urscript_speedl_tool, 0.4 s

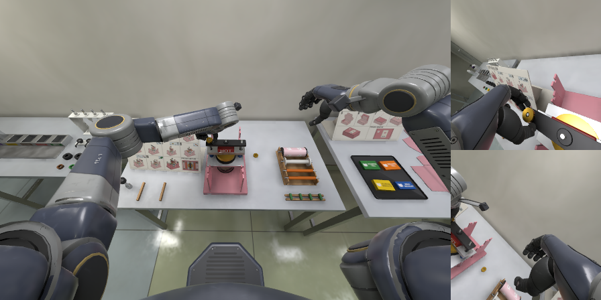R 269 315 392, -6 97 24, -25 -25 93, 49, tips 15 15 124, 21 79 126, 4 79 126, -12 79 122, -27 81 109. L -74 515 461, 2 100 0, 78 -1 -62, 34, tips 15 -22 124, 24 -71 125, 6 -71 125, -10 -41 66, -22 -39 60. Base. Head 0 52. Camera 1510, 0 79 61, 100 0 0

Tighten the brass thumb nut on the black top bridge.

speedl(in_tool([0.000, 0.000, 0.000, 0.00, 0.00, 0.00]), a=5) # right
rq_move(125) # right
set_thumb([0.000, 0.000, 0.000]) # right
set_index([0.000, 0.000, 0.000]) # right
set_middle([0.000, 0.000, 0.000]) # right
set_ring([0.000, 0.000, 0.000]) # right
set_little([0.000, 0.000, 0.000]) # right
speedl(in_tool([0.001, -0.003, -0.001, 0.00, 0.00, 0.12]), a=5) # left
rq_move(234) # left
set_thumb([0.000, -0.027, 0.000]) # left
set_index([-0.001, 0.024, 0.000]) # left
set_middle([0.000, 0.025, 0.000]) # left
set_ring([0.000, 0.000, 0.000]) # left
set_little([0.000, 0.000, 0.000]) # left
set_base([0.000, 0.000, 0.000])
set_head([0.00, 0.00])
